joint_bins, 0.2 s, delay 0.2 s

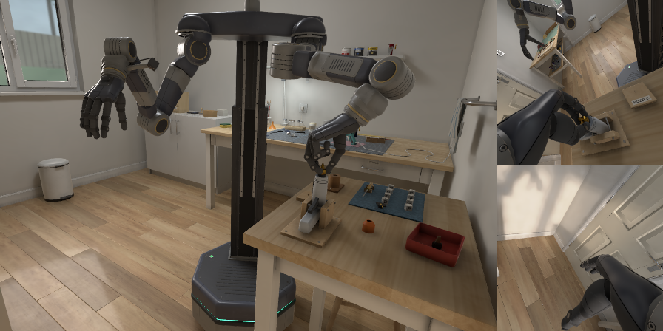R joints 57 35 -37 110 32 -98 -2, 474 -338 211, 0 0 -100, 100 0 0, 96, tips 15 -12 123, 21 106 124, 4 106 125, -13 107 122, -28 104 102. L joints -15 81 94 50 -64 -111 -143, 544 202 148, 0 0 -100, 34 94 0, 6, tips 21 -36 123, 25 -61 126, 6 -53 123, -10 -43 56, -22 -42 51. Torso joints 629. Base. Camera 1178 46 335, -96 -3 -28, -4 100 3

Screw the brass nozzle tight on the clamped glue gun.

128 128 128 128 128 128 128 255 128 128 128 128 128 128 128 128 128 128 128 128 128 128 128 128 128 128 128 128 128 128 0 127 128 128 128 128 128 128 127 129 128 128 128 128 128 128 128 128 128 128
